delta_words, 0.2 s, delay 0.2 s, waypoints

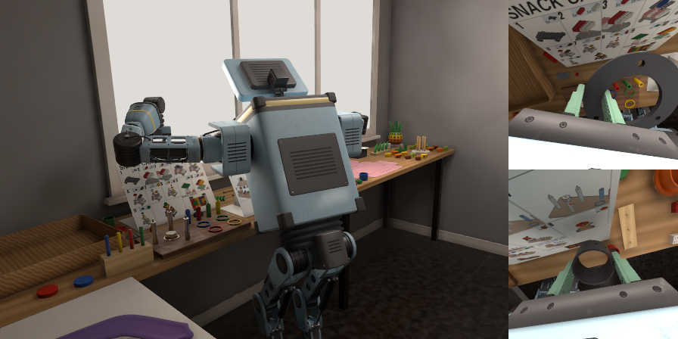R 191 385 1860, 0 100 0, 77 1 64, 66. L -410 281 1569, 1 100 0, 94 -1 33, 33. Base. Camera 584, -1 22 97, 100 4 0

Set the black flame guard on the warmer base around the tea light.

R right 0 tipaway 0 close 4 L up 1 near 1 tipaway 0 close 9 B456559536
